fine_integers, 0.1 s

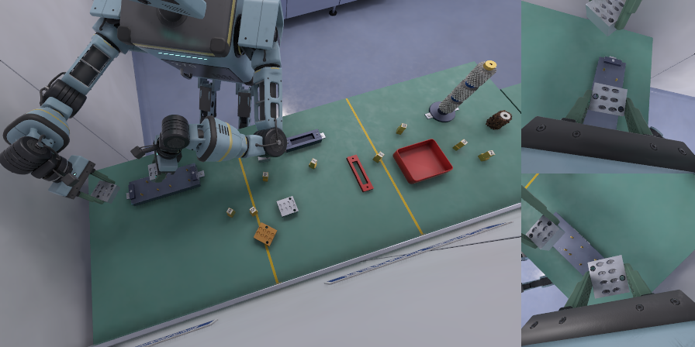R 643 -125 959, 5 36 -93, 100 -7 2, 55. L 535 -4 931, 29 -52 -80, -87 -50 0, 55. Base. Camera 758 430 1647, -36 -13 -92, -23 97 -5
64255,-12459,95869,-20973,-19657,-4162,5545,53543,-428,93106,23554,-13546,7716,5534,0,0,0

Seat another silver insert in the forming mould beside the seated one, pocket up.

64230,-12462,95935,-20973,-19658,-4167,4547,53640,-647,92731,23548,-13544,7728,4537,1,28,3
